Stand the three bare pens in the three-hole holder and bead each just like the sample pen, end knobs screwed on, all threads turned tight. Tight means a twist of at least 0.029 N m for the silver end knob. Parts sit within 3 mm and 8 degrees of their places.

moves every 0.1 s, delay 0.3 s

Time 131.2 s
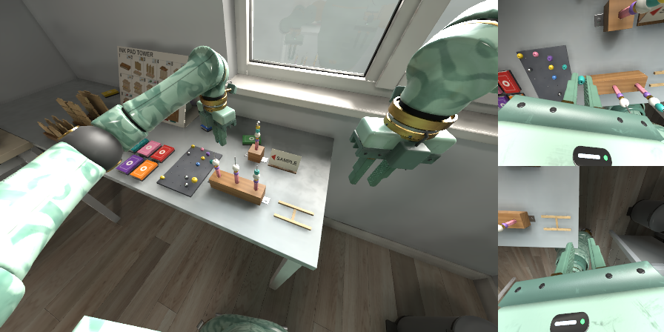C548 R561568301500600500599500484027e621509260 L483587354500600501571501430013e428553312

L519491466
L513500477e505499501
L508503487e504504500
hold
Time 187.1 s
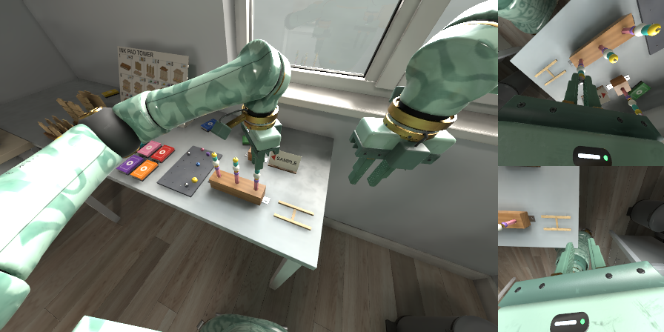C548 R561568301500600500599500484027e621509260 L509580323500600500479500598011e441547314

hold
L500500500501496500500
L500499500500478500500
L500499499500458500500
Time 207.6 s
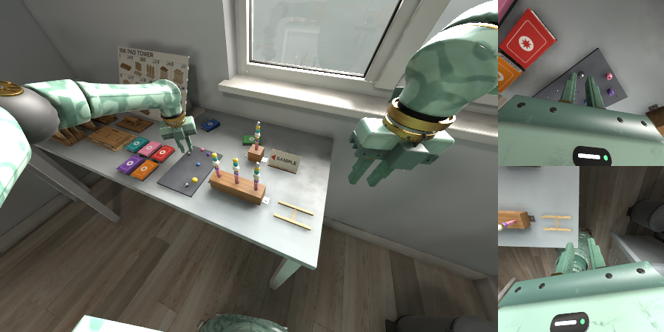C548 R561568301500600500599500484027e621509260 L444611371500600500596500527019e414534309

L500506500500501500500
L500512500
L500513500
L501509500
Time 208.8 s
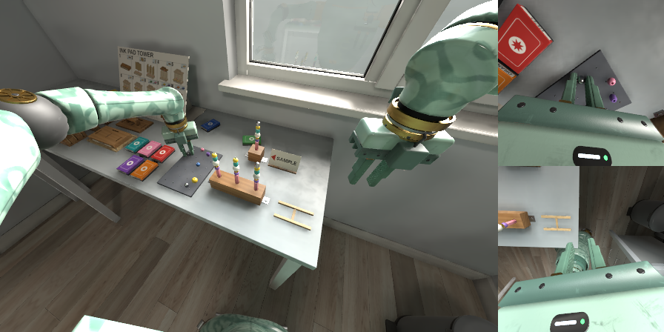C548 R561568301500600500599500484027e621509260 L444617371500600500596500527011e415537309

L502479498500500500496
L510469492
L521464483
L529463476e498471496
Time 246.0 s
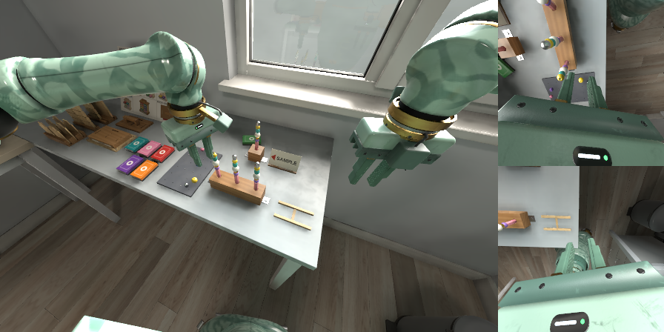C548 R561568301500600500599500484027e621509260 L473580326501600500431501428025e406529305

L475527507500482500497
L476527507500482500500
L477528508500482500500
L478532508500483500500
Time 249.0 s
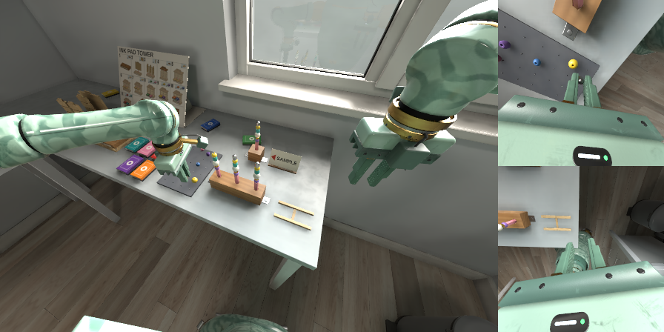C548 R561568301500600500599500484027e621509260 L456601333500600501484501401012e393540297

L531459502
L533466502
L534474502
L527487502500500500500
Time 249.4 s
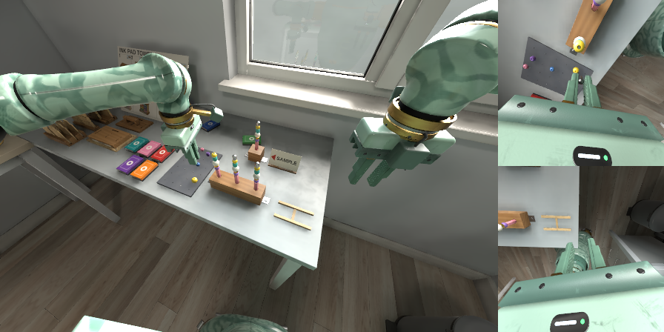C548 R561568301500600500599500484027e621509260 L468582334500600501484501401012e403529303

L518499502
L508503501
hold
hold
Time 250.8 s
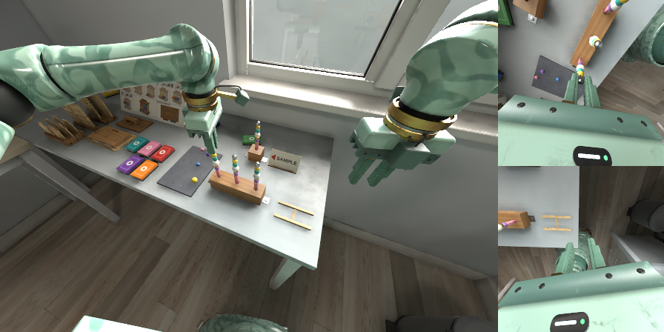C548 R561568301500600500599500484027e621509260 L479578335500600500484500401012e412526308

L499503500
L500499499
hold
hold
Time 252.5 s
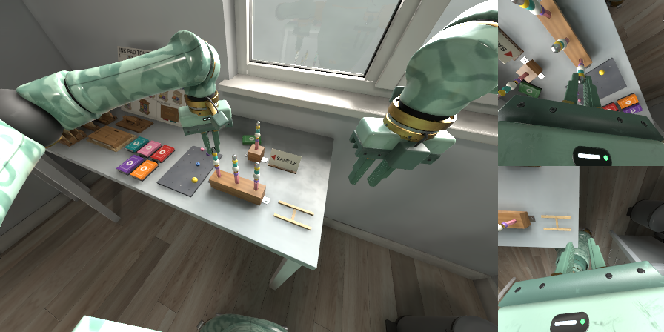C548 R561568301500600500599500484027e621509260 L479580336500600500401500489012e414538309

L500500499501551501500
L500500499501552500500e503511500
L500500500500552500500e501504500
L499499500500552501500e500500500
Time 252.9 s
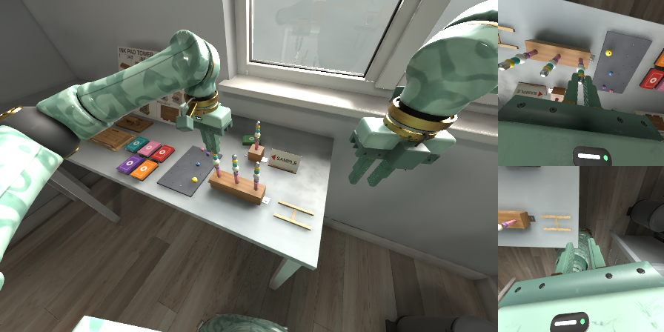C548 R561568301500600500599500484027e621509260 L479580336500600500416500554012e415543309

L500499499501552501500e501502500
L500500499501548501510
L500500500500530500500
L500500500500511500500
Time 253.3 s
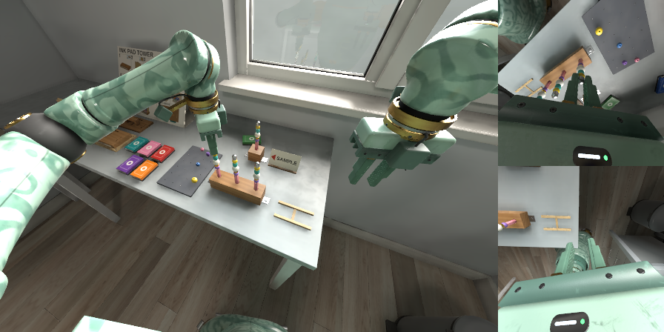C548 R561568301500600500599500484027e621509260 L479580336500600500489500599012e416547309

hold
hold
hold
L500499499500496500500
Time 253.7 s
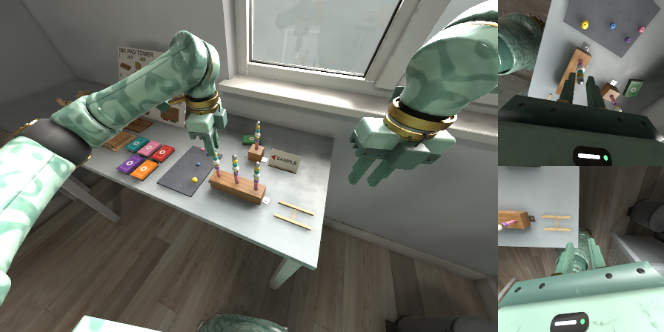C548 R561568301500600500599500484027e621509260 L479580336500600500516500599022e417549309

L500499499500477500500
L500499500500457499500
L499499500500448499500
L499499499500446499500
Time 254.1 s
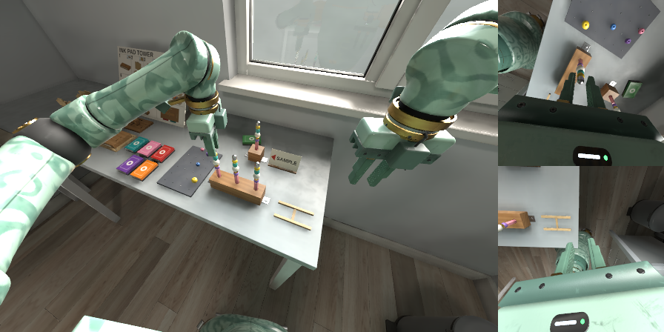C548 R561568301500600500599500484027e621509260 L480580336500600500510500600022e417549309

L500499499500446499500
L500499499499447499500
L500500500499447499500
L500500500500446500500
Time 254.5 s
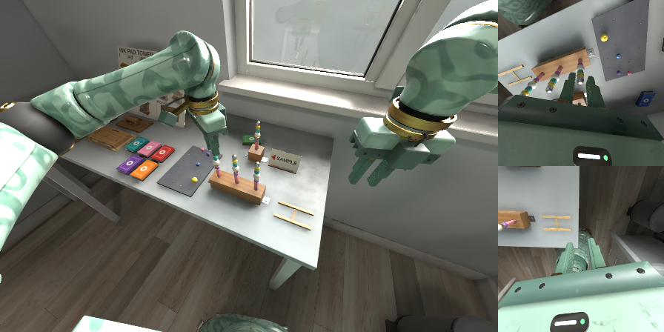C548 R561568301500600500599500484027e621509260 L479580336500600501437499578022e414541309

L500499499500446500500
L500499499500447499500
L500499499500447499500
L500499499500446500500
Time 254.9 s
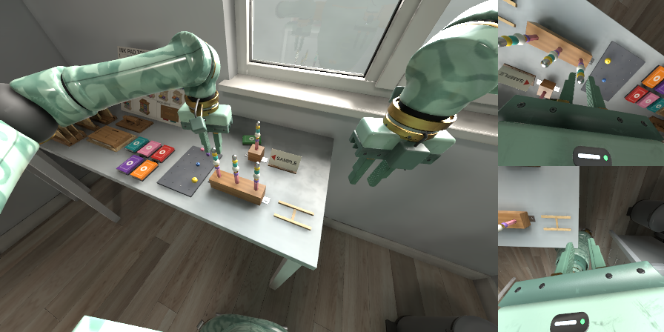C548 R561568301500600500599500484027e621509260 L479580336500600500400500508022e413534309

L500499499500446500500
L500499500500446499500
L500499500499447499500
L500499499499447499500
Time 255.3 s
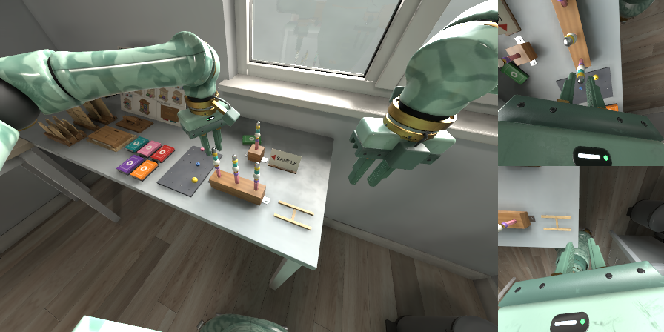C548 R561568301500600500599500484027e621509260 L479580336500600501433500426022e413525308

L500499499500446500500
L500499499500447500500
L500500499500446499500
L500500499500446499500
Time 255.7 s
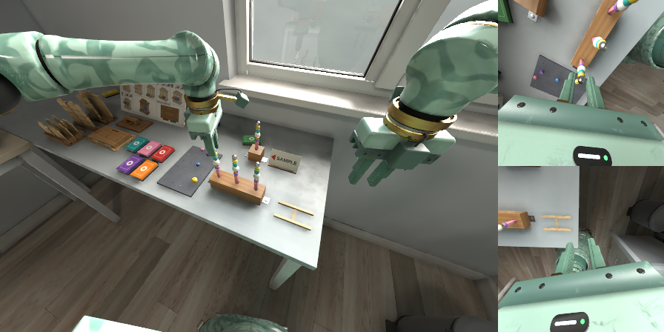C548 R561568301500600500599500484027e621509260 L479580336500600500497500400022e413520307

L500499500500446499500
L500499500500447500500
L500499499499446500500
L500499499500450499500
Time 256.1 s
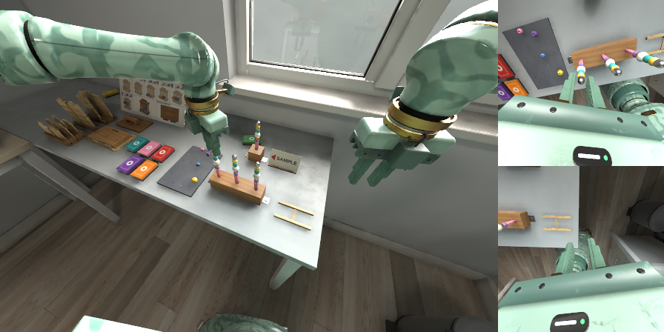C548 R561568301500600500599500484027e621509260 L479580336500600500571500429022e415513305

L499499500500469499500
L500499499500489500500
hold
hold
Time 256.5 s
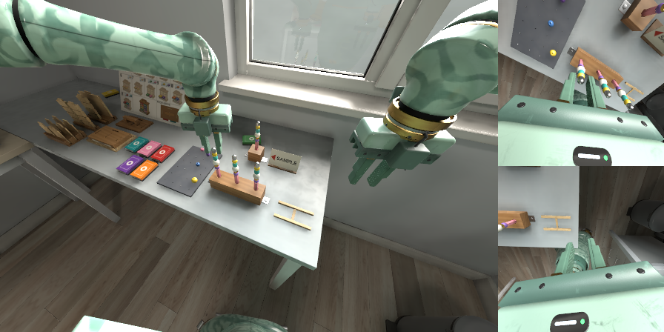C548 R561568301500600500599500484027e621509260 L479580336500600500600500496022e418506303

L499499500500500500486
hold
hold
hold
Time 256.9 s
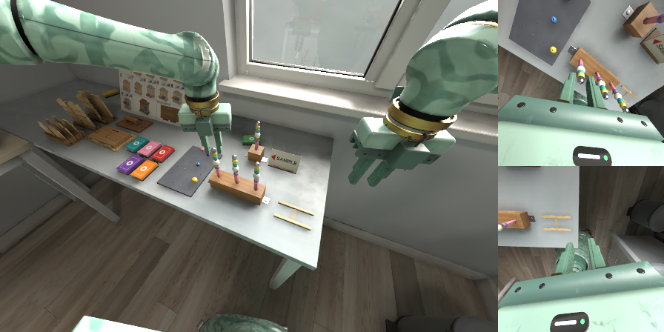C548 R561568301500600500599500484027e621509260 L479580336500600500600500500020e418505303

L500500500500504500500
L500500500500523500496
L500500499500543500500
L500500499500552500500
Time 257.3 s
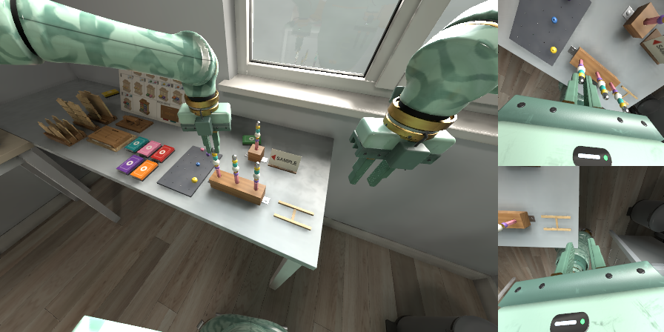C548 R561568301500600500599500484027e621509260 L479580337500600500600500498012e418505303

L499500499500554500500
L500500500500553501500e495514503
L500500500501553501500
L500500500501554500500
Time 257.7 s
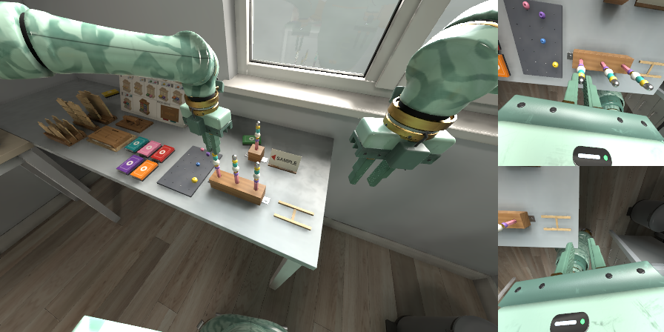C548 R561568301500600500599500484027e621509260 L479580336500600500580500440012e416510305

L500500499500554500500
L500500500500553501500
L500500500501554501500
L500500499501554500500
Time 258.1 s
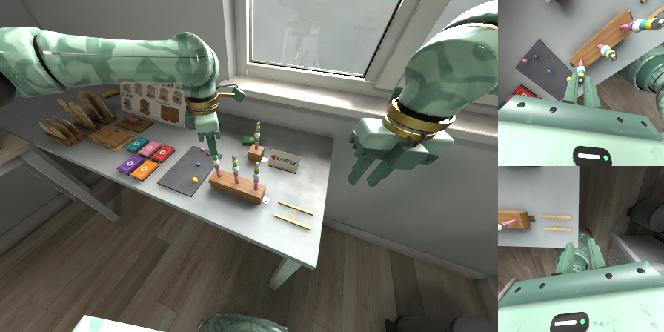C548 R561568301500600500599500484027e621509260 L479580337500600500502500400012e413520307

L500500499501553500500
L500500500501553501500
L500500500500554501500
L500500499500554501500
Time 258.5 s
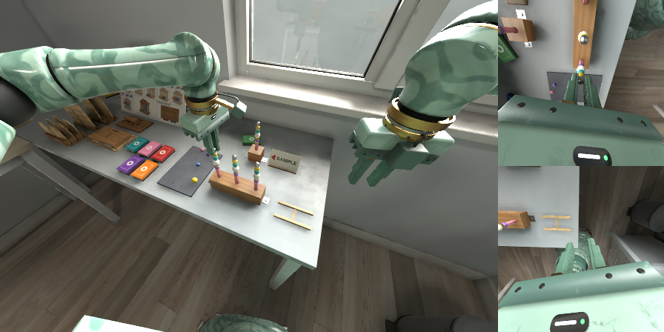C548 R561568301500600500599500484027e621509260 L479580337500600500429500429012e413527308

L500500499500554500500
L500499499500554500500
L500499499500554501500
L500500500501554501500
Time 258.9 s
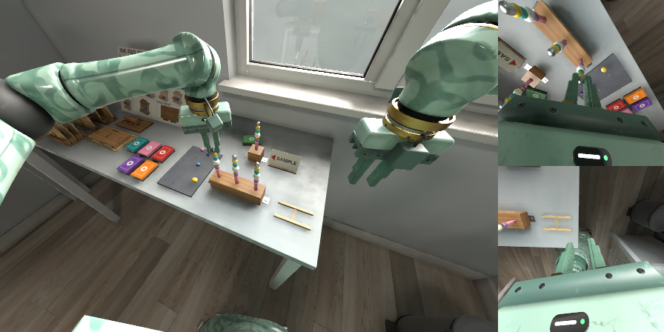C548 R561568301500600500599500484027e621509260 L479580337500600500400500502012e413534309

L500500500501554500500
L500500499500554500500
L500500499500553501500
L500500500500554501500
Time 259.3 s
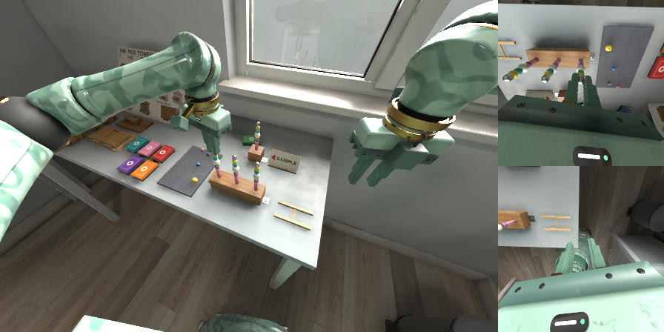C548 R561568301500600500599500484027e621509260 L479580337500600500426500568012e414539309

L500500500500550501511
L500500499501531500500
hold
L499499500500501500500
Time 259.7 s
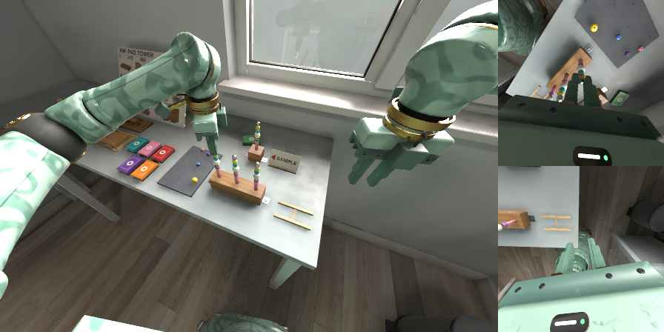C548 R561568301500600500599500484027e621509260 L480580337500600500498500600012e416546310

L500499500500496500500
L500499499500477500500
L500499499500457500500
L500499500500448500500
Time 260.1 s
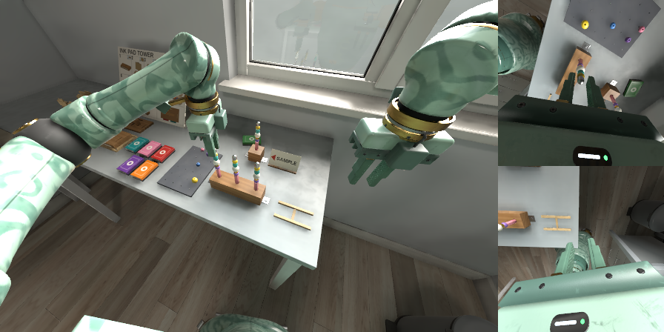C548 R561568301500600500599500484027e621509260 L479580337500600500515500599023e417549309

L500499500500446499500e495486500
L500499499500446499500
L500500499500446499500
L499499500500446499500
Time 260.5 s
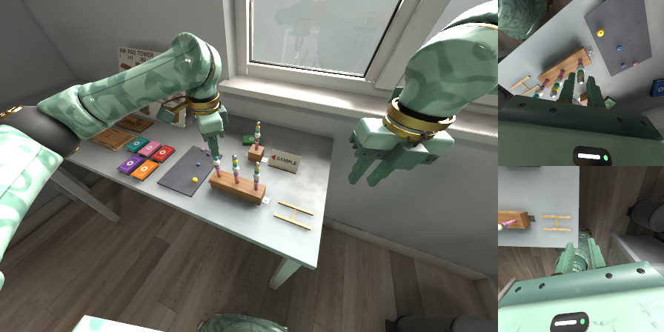C548 R561568301500600500599500484027e621509260 L480580337499600500454499589023e415543310

L499499499500446499500
L500499499500447499500
L500499499499447499500
L500499500499446500500
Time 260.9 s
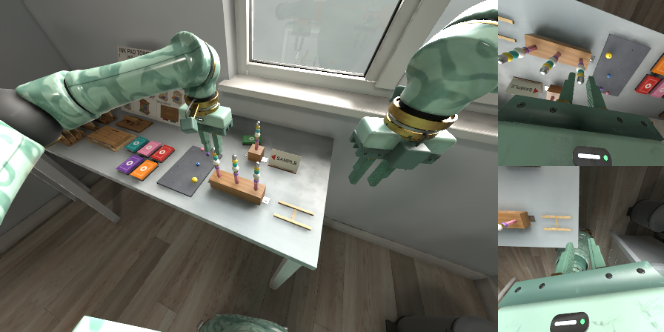C548 R561568301500600500599500484027e621509260 L479580336500600500404500527023e413536309

L500499500500446500500
L500499499500446500500
L500499499500447499500
L500499499500446499500
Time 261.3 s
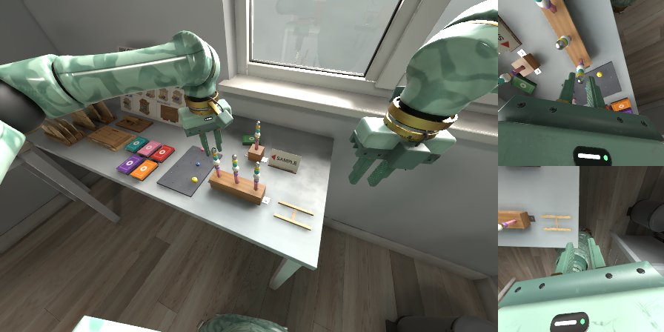C548 R561568301500600500599500484027e621509260 L479580336500600500414500449023e413529308

L500500499500446500500
L500500500500447500500
L500499500500447499500
L500499499500446499500
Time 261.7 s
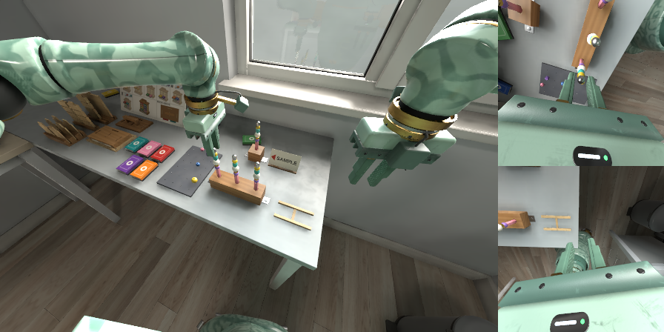C548 R561568301500600500599500484027e621509260 L479580336500600500478500402023e413522307

L500499499500446499500
L500499499500447499500
L499499500499447499500
L499499500499446499500
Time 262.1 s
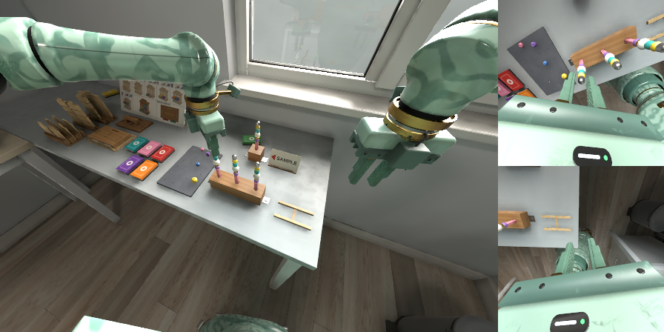C548 R561568301500600500599500484027e621509260 L479580336500600501555501417023e415515306

L500499499500449500500e509481495
L500499499500469500500
L500499500500489500500
hold
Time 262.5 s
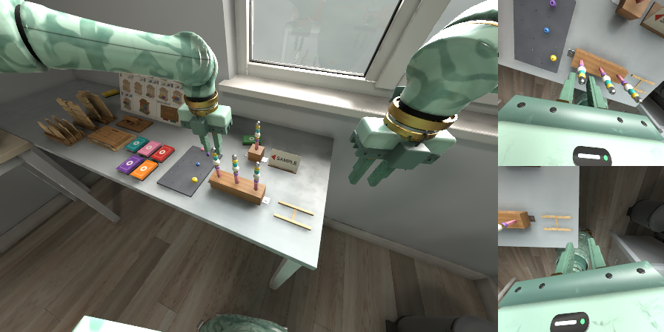C548 R561568301500600500599500484027e621509260 L479580336500600500600500491023e418506303

hold
L500499499500501500485
hold
L500499499
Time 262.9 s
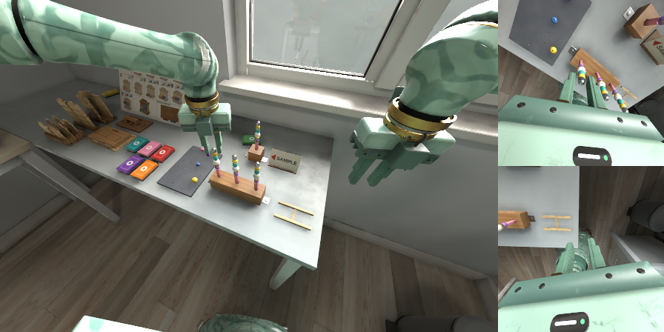C548 R561568301500600500599500484027e621509260 L479580337500600500600500501023e418505303

hold
L500499499500504500496
L500500499500523500500
L500500499500542500500
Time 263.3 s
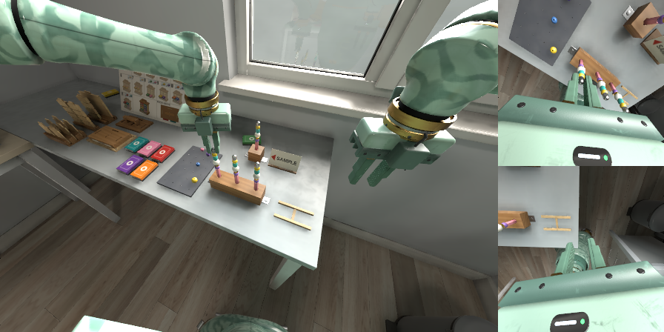C548 R561568301500600500599500484027e621509260 L479580337500600500600500500012e418505303

L500500499500551500500
L500499499500554500500
L500499499501554501500
L500500500501554501500
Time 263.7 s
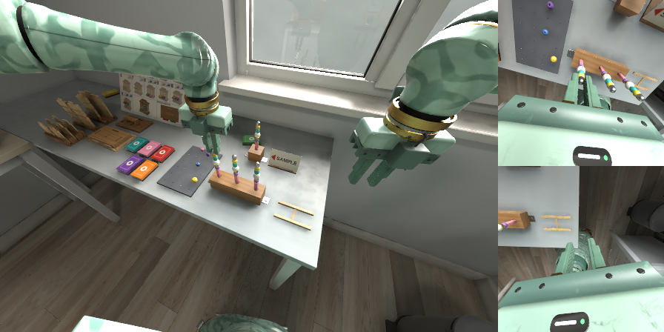C548 R561568301500600500599500484027e621509260 L479580336500600500586500449012e416510305

L500500500500554501500
L500500500500554500500e497515503
L500499499500554500500
L500499499501554501500
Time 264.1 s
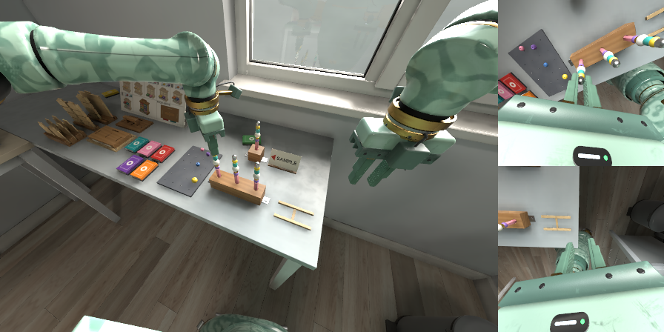C548 R561568301500600500599500484027e621509260 L479580336500600500522500403011e414518307

L500500499501553501500
L500500500500554500500
L500500500500554500500
L500500500501554500500
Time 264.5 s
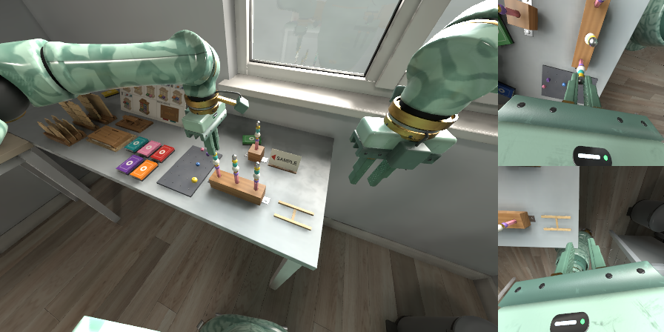C548 R561568301500600500599500484027e621509260 L480580336500600500445500417011e413524308

L500500499501553500500
L500499499501553501500
L500499499501554501500
L500500499500554501500
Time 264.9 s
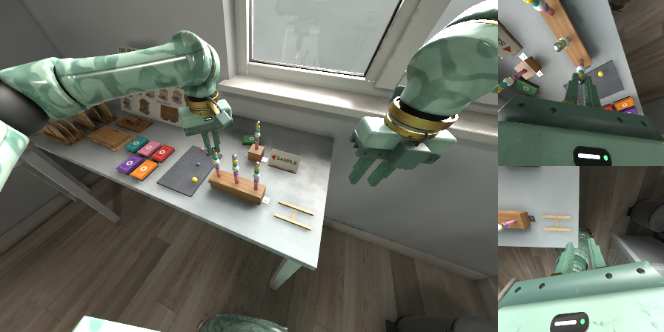C548 R561568301500600500599500484027e621509260 L479580336500600500402500482011e413532308

L500500499500554500500
L500500499500554500500
L500500499500554501500
L500500500500553501500
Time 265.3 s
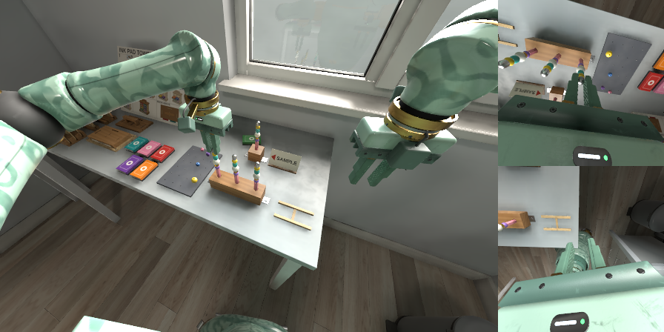C548 R561568301500600500599500484027e621509260 L480580336500600500420500560011e414539309

L500500500500553501500
L500500499500550500511
L500500499501532500500
hold
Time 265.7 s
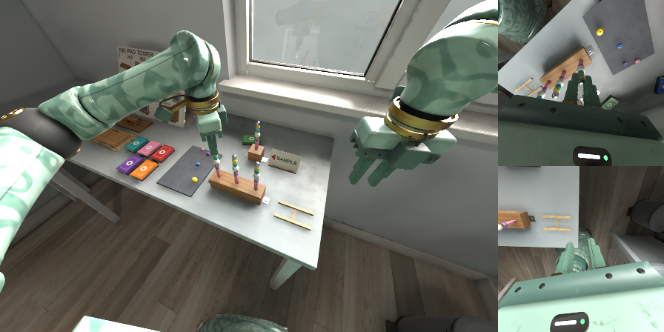C548 R561568301500600500599500484027e621509260 L480580336500600500478500598011e415544309

hold
hold
hold
L500499500500496500500
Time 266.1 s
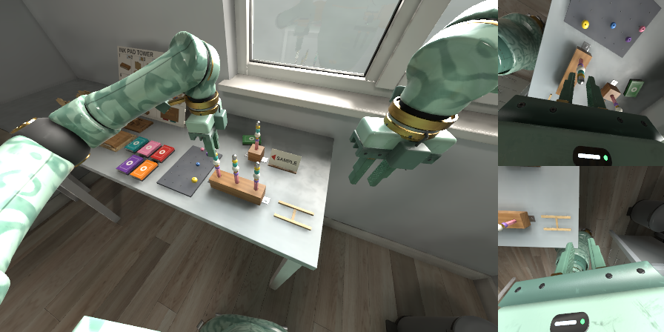C548 R561568301500600500599500484027e621509260 L480580336500600500516500599022e417548309

L500499500500478500500
L499499499500458500500
L499499499500448499500
L500499499500446499500
L500499500500446499500
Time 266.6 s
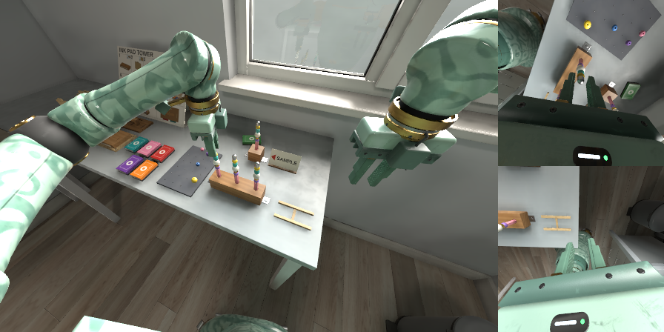C548 R561568301500600500599500484027e621509259 L480580336500600500502500600022e416547309

L500499500500446499500e497487499
L500499500500446499500
L500500499500446499500
L500499499500447499500
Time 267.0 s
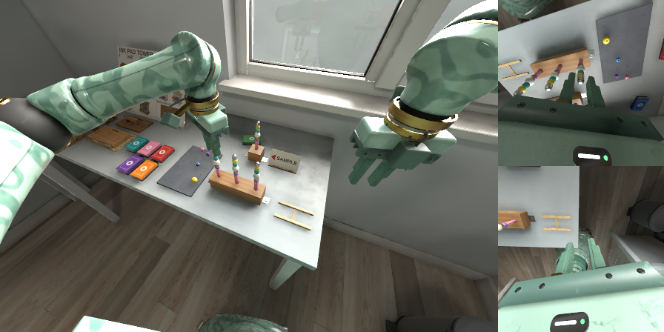C548 R561568301500600500599500484027e621509260 L480580336500600500430499572022e414539309

L500499499499447499500
L500499500499446500500
L499499500500446500500
L500499499500447499500
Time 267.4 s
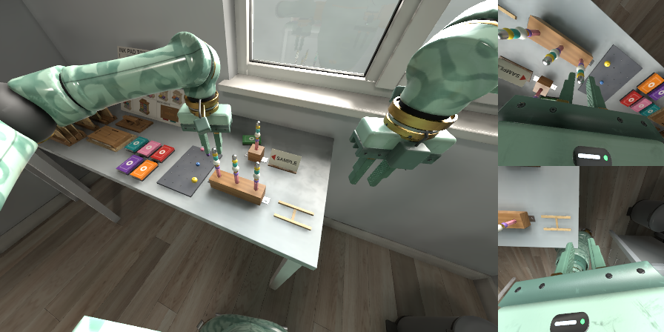C548 R561568301500600500599500484027e621509260 L480580336500600501400500498022e413533309

L500499499500446499500
L500499500500446500500
L500499500500446500500
L500500499500447499500
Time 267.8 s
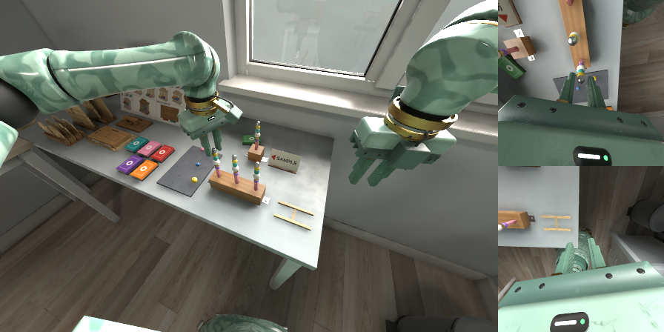C548 R561568301500600500599500484027e621509260 L479580336500600500440500420022e413524307

L499500499500447499500
L499499500499446499500
L500499500499447499500
L500499499500447500500
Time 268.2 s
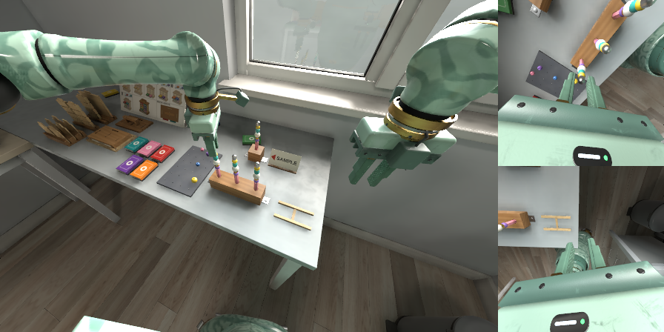C548 R561568301500600500599500484027e621509260 L479580336500600501507501400022e414519306

L500499499500446500500
L500499499500446499500e508478494
L500499500500450499500
L500499500500469500500
